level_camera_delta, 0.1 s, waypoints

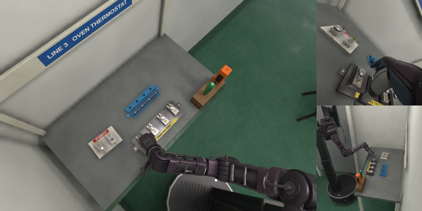R 2 927 130, 5 99 13, -57 -8 82, 61, tips 12 -11 103, 13 89 104, 6 37 62, -8 34 55, -18 33 50. Base. Camera 1824, 6 95 32, 100 -6 0

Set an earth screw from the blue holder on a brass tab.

R502498500500500500501t500500500i500500500m500500500r500500498l500500500 B508498486
